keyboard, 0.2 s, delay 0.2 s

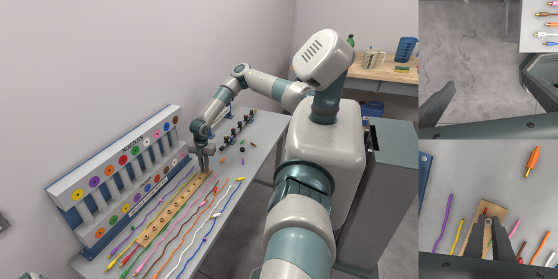R -97 849 944, 0 100 -1, 95 0 -32, 14. L -290 616 140, 0 100 0, 40 0 91, 128. Base. Camera 876, -5 57 82, 100 9 0

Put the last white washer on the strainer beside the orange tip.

R> d9 r25 w16 x4
